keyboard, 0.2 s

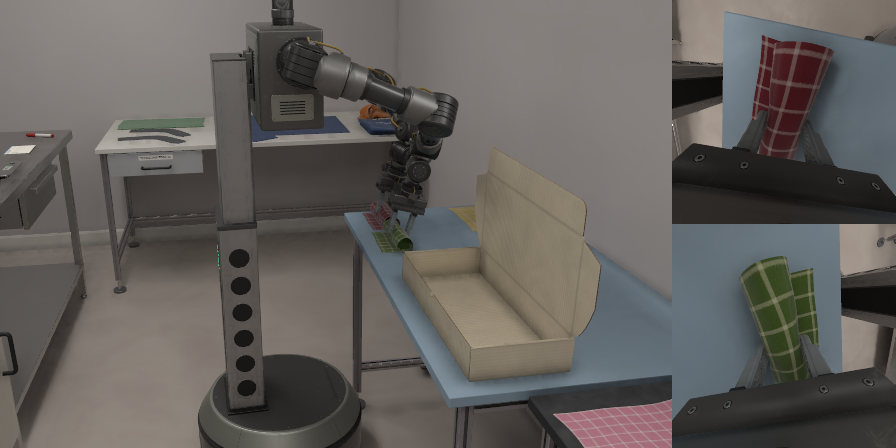R 193 740 1987, -27 96 -4, -95 -27 -16, 45. L 167 740 2187, -27 96 -5, 95 28 17, 46. Base. Camera 776, 0 34 94, 100 1 0

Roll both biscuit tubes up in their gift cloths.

R> a4 r2 s1 i1 l7 x3 L> a4 r1 i2 l7 x3
